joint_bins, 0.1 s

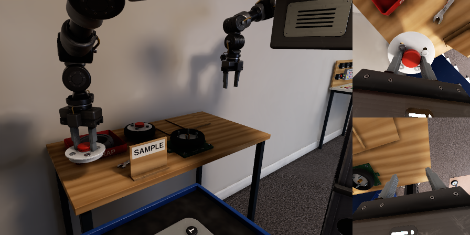R joints 94 43 -116 118 -68 -8 -3, 440 -297 1066, 0 0 -100, -26 -96 0, 70. L joints 79 42 -114 66 -58 5 54, 559 445 959, 0 0 -100, -89 -45 0, 44. Torso joints 947. Base. Camera -46 770 1255, 59 -75 -30, -79 -62 1

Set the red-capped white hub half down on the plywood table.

128 128 128 128 128 128 128 163 122 124 127 121 133 129 126 79 128 128 128 128
